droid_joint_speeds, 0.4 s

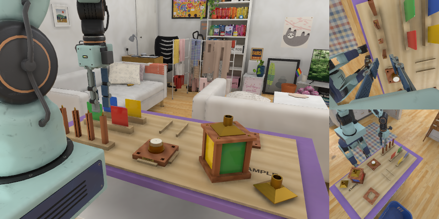R joints 2 18 28 123 -14 41 -57, 390 147 169, 0 -1 -100, 100 4 0, 40. Torso joints 403. Base. Camera -166 -337 406, 85 40 -34, 42 -91 0

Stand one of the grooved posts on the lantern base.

[-0.08, 0.15, -0.09, 0.03, -0.12, -0.17, 0.14, 0.71, 0.000, 0.000, 0.000, 0.000]
